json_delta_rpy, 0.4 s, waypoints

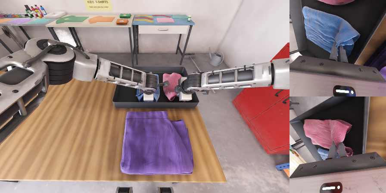R 553 -198 64, 53 0 -85, -85 0 -53, 7. L 549 -18 65, 53 0 -85, -85 0 -53, 5. Base. Head 0 48. Camera 119 0 519, 67 0 -74, 0 -100 0

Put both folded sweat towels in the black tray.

{"right": {"position": {"x": -4.0, "y": 0.0, "z": -10.0}, "rotation": {"roll": 0.0, "pitch": 2.0, "yaw": 0.0}, "grip": 0.04}, "left": {"position": {"x": -4.0, "y": 0.0, "z": -12.0}, "rotation": {"roll": 0.0, "pitch": 1.9, "yaw": 0.0}, "grip": 0.00}, "base": {"forward": -0.4, "left": 0.0, "turn_left": 0.0}, "head": {"pan": 0.1, "tilt": -0.2}}
